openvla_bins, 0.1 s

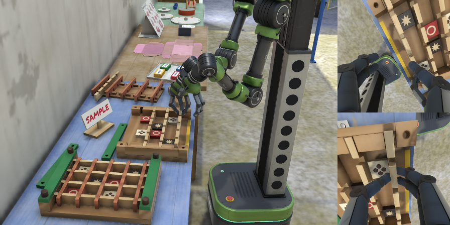R 56 -2 1775, 5 92 40, 99 -1 -12, 6, tips 0 -12 144, 12 11 146, -12 11 147. L 90 -12 1610, -4 89 45, -79 -30 53, 59, tips 0 39 146, 12 -38 147, -12 -38 147. Base. Camera 914, 1 -88 -47

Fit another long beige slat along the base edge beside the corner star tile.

128 132 130 128 128 128 0 128 128 128 128 128 128 128 128 128 128 128 128 128 128 128 121 128 128 128 128 128 128 128 128 128 128 128 128
